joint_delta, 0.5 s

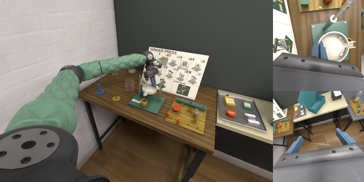R joints -19 62 66 137 -89 90 16, 464 -550 417, 74 20 -65, 21 -98 -6, 110. L joints 69 62 -69 85 -77 85 -78, 813 476 106, -5 -40 -91, -99 14 -1, 4. Torso joints 724. Base. Head 41 35. Camera 126 57 613, 62 53 -58, 65 -76 0

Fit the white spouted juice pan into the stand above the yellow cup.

L498498499497499499498496 B500500500
